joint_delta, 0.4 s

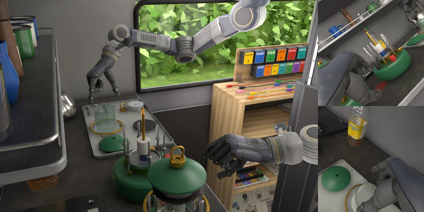R joints 64 61 -61 71 74 -70 -9, 571 -373 140, -3 28 -96, 99 14 0, 63, tips 15 -6 125, 15 99 126, 6 44 74, -10 40 66, -21 39 60. L joints 85 49 -127 111 -40 -10 80, 458 87 88, 53 -37 -77, -63 44 -64, 29, tips 15 -16 124, 15 -77 125, 6 -44 74, -10 -40 66, -21 -39 59. Torso joints 643. Base. Camera 858 524 503, -45 -80 -40, -87 50 0

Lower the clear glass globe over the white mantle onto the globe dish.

R518477502483486518491501t500500500i500500500m500500500r500500500l500500500 L500500500500500500500499t500500500i500500500m500500500r500500500l500500500 B500500500
